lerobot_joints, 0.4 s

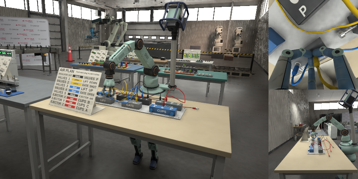R joints 16 31 84 3 55 -39, 521 -150 57, 0 -1 -100, 93 37 0, 6, tips 0 -11 132, 11 0 132, -11 -1 132. Torso joints 218. Base. Camera 1787 631 510, -88 -39 -25, -41 91 3
{"j1.pos": 15.6, "j2.pos": 30.7, "j3.pos": 84.2, "j4.pos": 2.8, "j5.pos": 55.4, "j6.pos": -38.9, "grip.pos": 5, "thumb_x.pos": 0.0, "thumb_y.pos": -11.0, "thumb_z.pos": 132.4, "index_x.pos": 11.4, "index_y.pos": 0.3, "index_z.pos": 132.3, "middle_x.pos": -11.2, "middle_y.pos": -0.5, "middle_z.pos": 132.5, "t1.pos": 218.2, "forward.pos": 0.0, "left.pos": 0.0, "turn_left.pos": 0.0}

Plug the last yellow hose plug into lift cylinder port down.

{"j1.pos": 15.5, "j2.pos": 30.5, "j3.pos": 84.3, "j4.pos": 2.8, "j5.pos": 55.6, "j6.pos": -38.8, "grip.pos": 29, "thumb_x.pos": 0.0, "thumb_y.pos": -24.5, "thumb_z.pos": 133.5, "index_x.pos": 23.0, "index_y.pos": 14.5, "index_z.pos": 131.9, "middle_x.pos": -27.9, "middle_y.pos": 20.0, "middle_z.pos": 130.6, "t1.pos": 218.2, "forward.pos": 0.0, "left.pos": 0.0, "turn_left.pos": 0.0}
